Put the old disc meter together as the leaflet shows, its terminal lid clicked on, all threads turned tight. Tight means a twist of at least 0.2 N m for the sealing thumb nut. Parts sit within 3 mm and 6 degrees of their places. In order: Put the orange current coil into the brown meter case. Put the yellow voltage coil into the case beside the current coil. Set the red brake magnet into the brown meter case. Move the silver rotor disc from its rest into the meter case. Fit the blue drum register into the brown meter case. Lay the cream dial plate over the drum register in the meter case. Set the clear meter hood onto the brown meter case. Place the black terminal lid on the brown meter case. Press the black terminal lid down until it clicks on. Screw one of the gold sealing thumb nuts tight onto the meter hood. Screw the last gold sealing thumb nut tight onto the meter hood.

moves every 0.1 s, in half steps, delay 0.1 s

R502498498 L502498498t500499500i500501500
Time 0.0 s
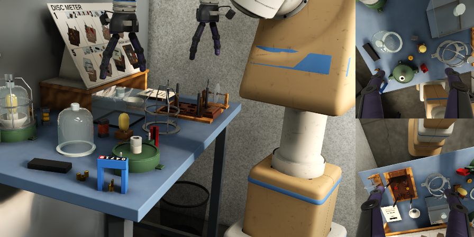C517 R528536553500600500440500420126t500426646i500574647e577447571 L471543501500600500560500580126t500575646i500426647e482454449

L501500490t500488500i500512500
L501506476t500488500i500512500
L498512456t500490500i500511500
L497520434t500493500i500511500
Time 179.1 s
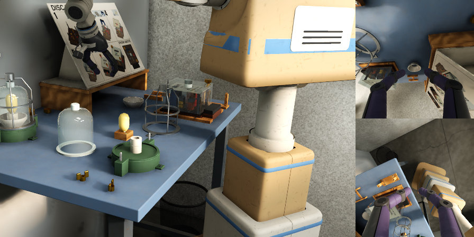C517 R580537591500600500568500426015t500484646i500515647e630448603 L446556553520586547408500539040t500529646i500472647e438482469

L378518468498456502500
L376512510498456502500
L380512540498458500500e492494571
L383518560500460502500e491498595
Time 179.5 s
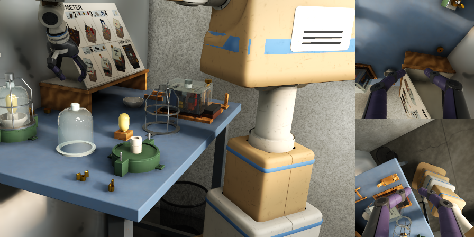C517 R580537591500600500568500426015t500484646i500515647e630448603 L420560549505586550400501509040t500529646i500472647e439484464

L395534562500466502500e497510606
L424562548500474502500
L456582530500484504500
L483574515
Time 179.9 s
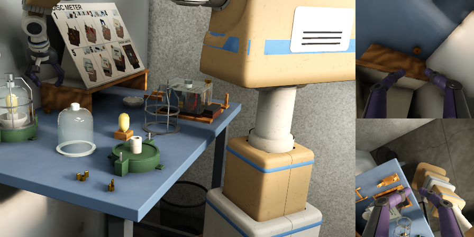C517 R580537592500600500568500426015t500484646i500515647e630448603 L401570559495587549401501488040t500529646i500472647e438486483

L498554506
L506524504
L506506502
hold
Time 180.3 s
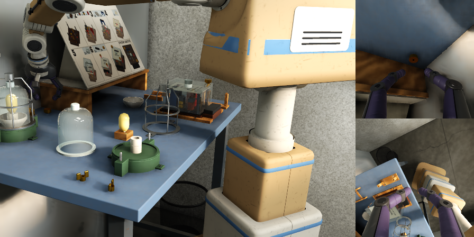C517 R580537591500600500568500426015t500484646i500515647e630448603 L399580561493587550401500487040t500529646i500472647e439493489

hold
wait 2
L504510500500498500500
L506524502
L506534502
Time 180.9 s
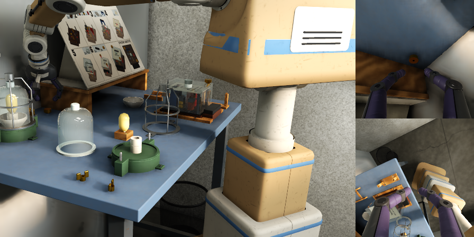C517 R580537591500600500568500426015t500484646i500515647e630448603 L399583561493587550401500486040t500529646i500472647e439495490

L506536500
L504534498500500500500
L504528500
L504514500
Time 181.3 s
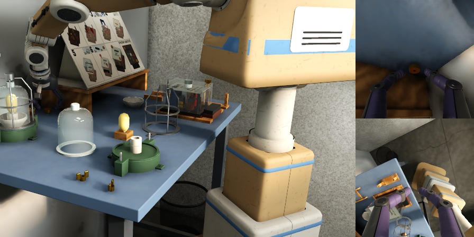C517 R580537591500600500568500426015t500484646i500515647e630448603 L399590561493587549401500486040t500529646i500472647e441500493

hold
hold
Lt500493500i500506500
Lt500487500i500512500
hold
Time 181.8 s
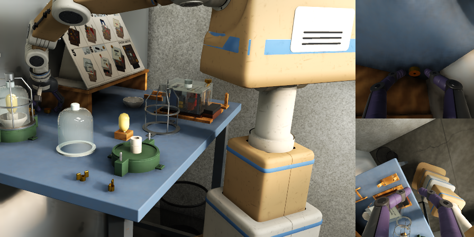C517 R580537591500600500568500426015t500484646i500515647e630448603 L399591562493586550401500486038t500528646i500473647e441500493

Lt500495498i500507498
Lt500492497i500512496
Lt500489495i500516493
Lt500489496i500515494
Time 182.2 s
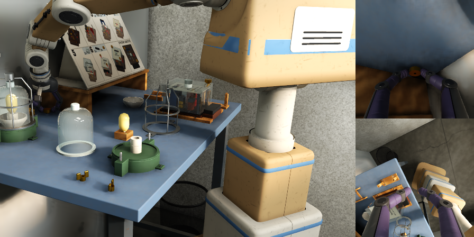C517 R580537591500600500568500426015t500484646i500515647e630448603 L399591562493586550401500486021t500519646i500482646e441500493

hold
hold
L504480498
L504458498
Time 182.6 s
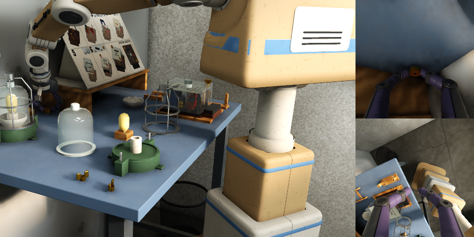C517 R580537591500600500568500426015t500484646i500515647e630448603 L399591562493587550401500486019t500518645i500483646e441500493

L506424498t500491497i500512496
L514402491500498500500t500495499i500507498
L535392480500496500500
L560402467500494498500t500494498i500509497e492444422
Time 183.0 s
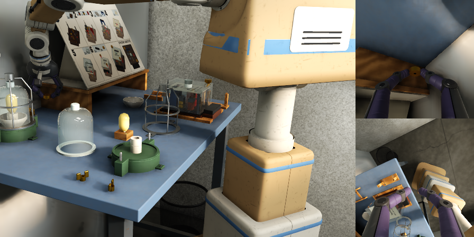C517 R580537591500600500568500426015t500484646i500515647e630448603 L401576561492586550401500485020t500519646i500482646e439492487

L590428451500490498500t500492497i500510496
L607462442500486498500t500491497i500512496
L621482446500484500500t500491497i500514495
L628488459500484500500t500490496i500515494
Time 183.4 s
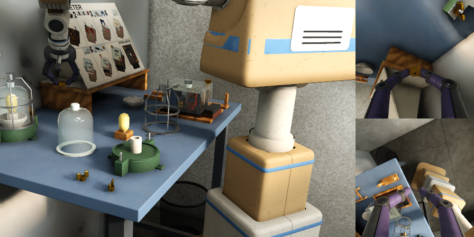C517 R580537591500600500568500426015t500484646i500515647e630448603 L419564551488586549403500477019t500518646i500482646e438485468

L631488483498484498500
L628484505498482498500
L626478532500482498500e487476599
L623474548500482498500e494468647
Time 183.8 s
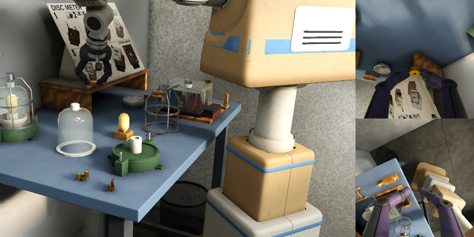C517 R580537591500600500568500426015t500484646i500515647e630448603 L444562549482586547407500464019t500518645i500482646e439485465

L619470558498482500500e517456679
L621470562500482500500e546442702
L617470562500482500500e584416696
L617470562500480498500e621400678
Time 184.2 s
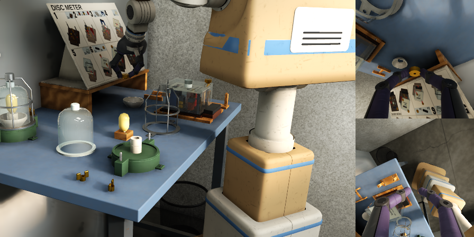C517 R580537592500600500568500426015t500484646i500515647e630448603 L471556562476586544412500452019t500518645i500482646e447471509

L615472558498480498500e650404648
L615472558500480500500e650432616
L607480555500484500500e636456583
L594492545500486498500t500492497i500513495e617478558
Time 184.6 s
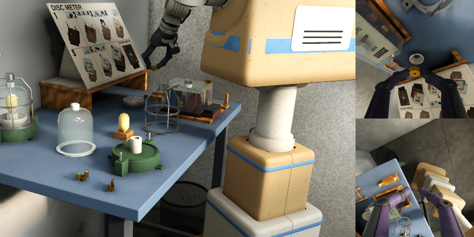C517 R581537591500600500568500426015t500484646i500515647e630448603 L490551573470586541419500442019t500518645i500482646e469458530

L560510529500492498500t500493498i500511496e574500536
L527524511t500497499i500507498
L506520500
L500508496t500496499
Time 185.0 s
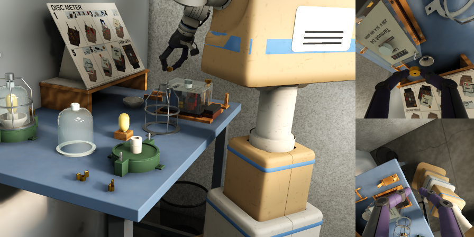C517 R581537592500600500568500426015t500484646i500515647e630448603 L501554579469587539422500438020t500519646i500482646e486457540

Li500506498
hold
hold
hold
L498498496
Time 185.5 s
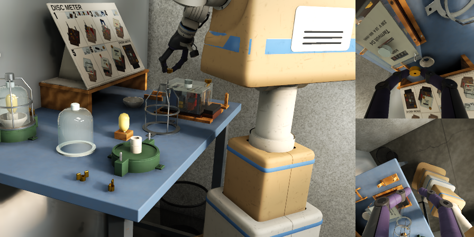C517 R581537592500600500568500426015t500484646i500515647e630448603 L501555579469587539421500438020t500519646i500482646e486457540

L496498496
hold
hold
hold
L502508498
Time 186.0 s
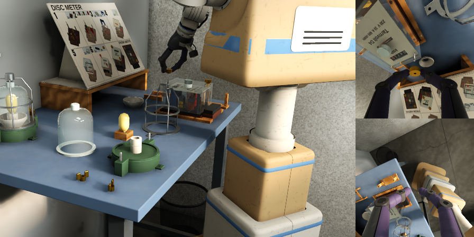C517 R581537592500600500568500426015t500484646i500515647e630448603 L500555579469587539421500438020t500519646i500482646e485457540

L500518498
L500524498500498500500
L500520498
L500514498
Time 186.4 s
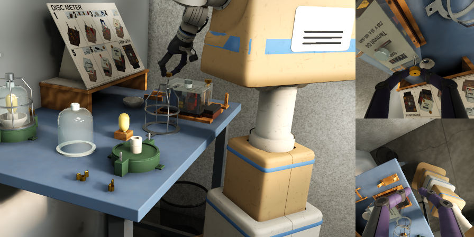C517 R581537592500600500568500426015t500484646i500515647e630448603 L500559579469587539422500437020t500519646i500482646e486461541

L500506498
L500500496
hold
L500500496
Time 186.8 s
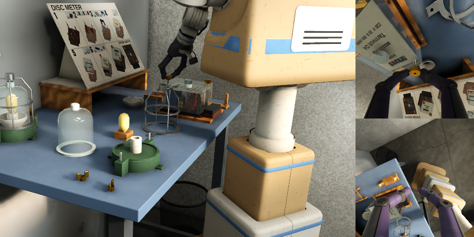C517 R581537592500600500568500426015t500484646i500515647e630448603 L500560579469587539422500437020t500519646i500482646e486462542

L502500496
L502498498
L502498500
L500498500
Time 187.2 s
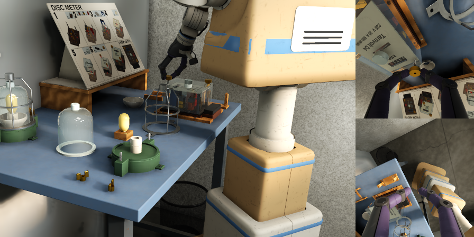C517 R581537592500600500568500426015t500484646i500515647e630448603 L500561579469587539422500437020t500519646i500482646e486462542

L498500498
L498500496
L500500496
hold
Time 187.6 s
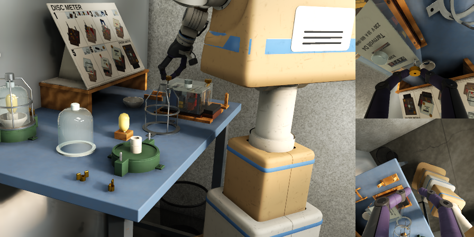C517 R581537592500600500568500426015t500484646i500515647e630448603 L500561579469587539422500437020t500519646i500482646e486463542

L502498496
hold
hold
L500502498
L500506498
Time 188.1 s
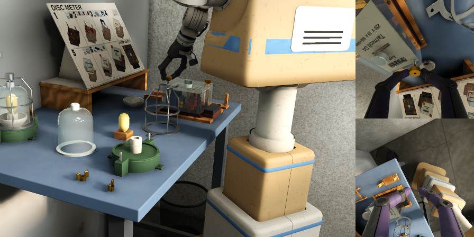C517 R581537592500600500568500426015t500484646i500515647e630448603 L500561579469587539422500437020t500519646i500482646e486463542

L500508498
L500508496t500497499i500505498
Lt500499500i500502500
Lt500501500i500499500
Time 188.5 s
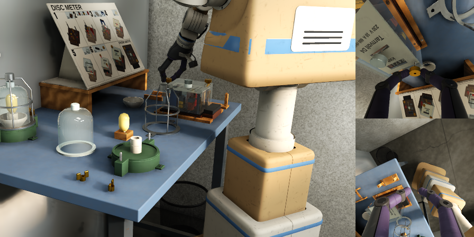C517 R581537592500600500568500426015t500484646i500515647e630448603 L500563579469587539422500437021t500519646i500482646e486464543

Lt500503500i500497500
Lt500505500i500495500
L500498498
hold
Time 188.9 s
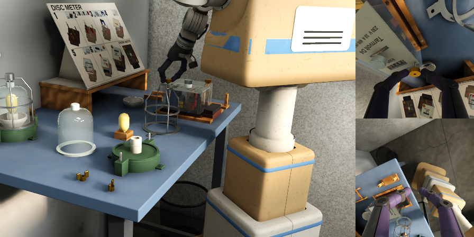C517 R581537592500600500568500426015t500484646i500515647e630448603 L500564579469587539422500437027t500522646i500479646e486465543

hold
Li500499500
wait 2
L500498498498492498500
L500496498494480494500
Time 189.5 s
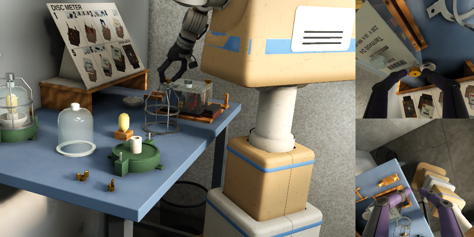C517 R581537592500600500568500426015t500484646i500515647e630448603 L500564579469587538423500436032t500525646i500476647e486465543

L502496500489466491500
L500496500487454485500e504502502
L500496500485446481500
L498494502487440477500
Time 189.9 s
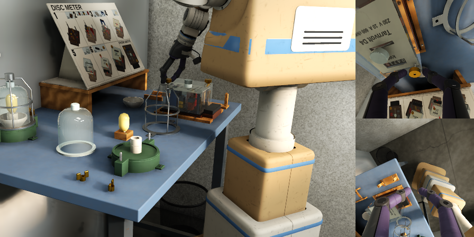C517 R581537592500600500568500426015t500484646i500515647e630448603 L500564579468592523441500419032t500525646i500476647e487465543

L498496500489440475500
L496496498491438474500
L496496498495440474500
L498496498499440472500
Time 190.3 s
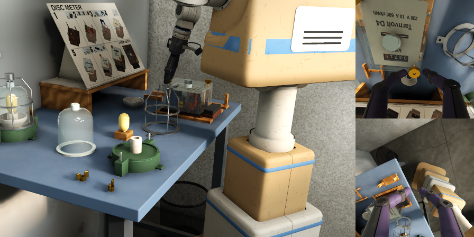C517 R581537592500600500568500426015t500484646i500515647e630448603 L500563579481598503486500401032t500525646i500476647e482469542

L496498498501444474500
L496498498501448476500e463512484
L498498496503462482500
L500496496503474488500t500495500i500505500
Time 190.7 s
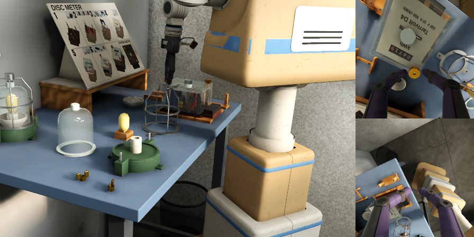C517 R581537592500600500568500426015t500484646i500515647e630448603 L500563579496600499519500402032t500525646i500476647e476471540

hold
Lt500495500i500505500
Lt500499500i500502500
Lt500497499i500506498
L500498498500500500500t500494497i500511496
